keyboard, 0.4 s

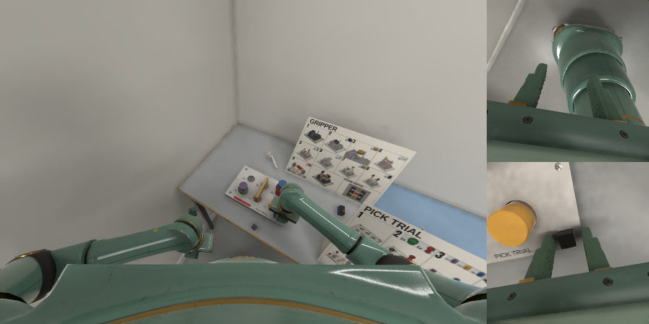R 159 701 227, 0 100 0, 86 0 -50, 35. L -152 651 105, -1 100 0, 100 1 -7, 54. Base. Head 0 53. Camera 737, 0 80 60, 100 0 0

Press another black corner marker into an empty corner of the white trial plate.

R> a1
